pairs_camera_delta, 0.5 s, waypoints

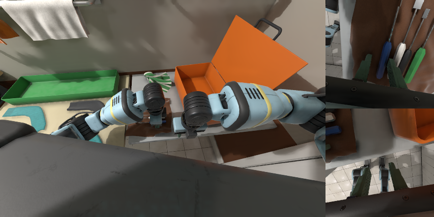R 95 110 472, 1 53 85, 100 -8 4, 39. L -29 70 553, 1 54 84, -5 -84 54, 34. Base. Head 9 57. Camera 1307, 0 -54 -84

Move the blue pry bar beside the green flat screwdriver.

R: position x=+0 y=+0 z=+0 | L: position x=+0 y=+1 z=+7 grip=+1 | base forward=+0 left=+0 turn_left=+0.0 | head pan=-0.1 tilt=+0.0
